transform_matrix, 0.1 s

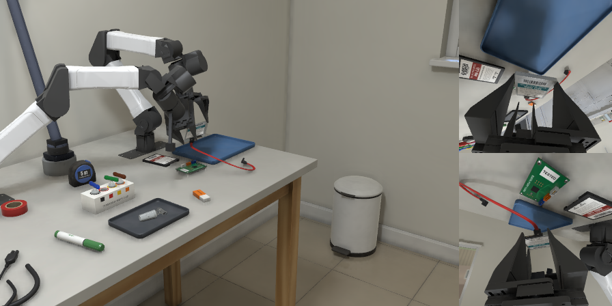R 308 255 97, -16 69 -71, -81 -51 -30, 40. L 239 369 114, 39 -6 -92, 82 47 32, 69. Camera 1287 -784 547, -59 74 -33, 79 62 0
right matrix: 0.568 -0.807 -0.162 0.308 -0.522 -0.506 0.686 0.255 -0.636 -0.305 -0.709 0.097; gripper: 0.040
left matrix: -0.417 0.822 0.389 0.239 0.878 0.475 -0.063 0.369 -0.236 0.315 -0.919 0.114; gripper: 0.069

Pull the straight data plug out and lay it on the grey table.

right matrix: 0.563 -0.810 -0.164 0.302 -0.524 -0.503 0.688 0.262 -0.640 -0.301 -0.707 0.093
left matrix: -0.416 0.819 0.395 0.239 0.877 0.475 -0.063 0.369 -0.239 0.321 -0.916 0.115; gripper: 0.059
